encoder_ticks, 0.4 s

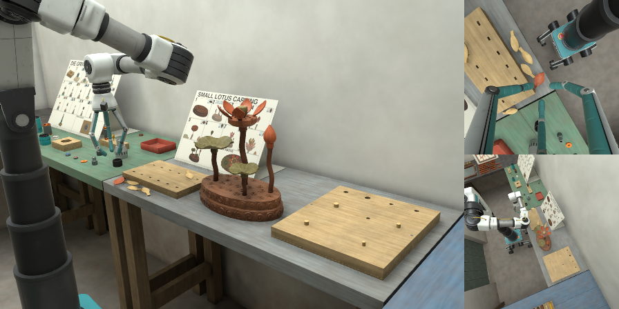R joints 62 10 -91 101 -120 91 148, 317 110 122, 2 -3 -100, -56 83 -3, 40, tips 0 -26 199, 23 13 200, -23 13 200. Torso joints 487. Base. Camera -303 -1208 543, 63 71 -31, 74 -68 -4
2749,2157,1009,3195,686,3086,3729,40,0,-26,199,23,13,200,-23,13,200,487,0,0,2048

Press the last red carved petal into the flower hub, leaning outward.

2694,2153,970,3123,627,3017,3695,40,0,-26,199,23,13,200,-23,13,200,487,0,0,2048
